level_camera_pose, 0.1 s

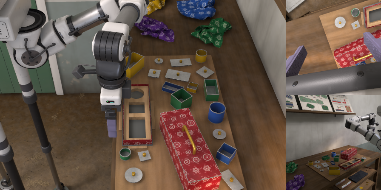R -72 707 661, 0 100 0, 2 0 100, 110. Base. Camera 1037, 0 69 72, 100 0 0
R482677415500600500502500600110 B500500500

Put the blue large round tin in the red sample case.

B519477519
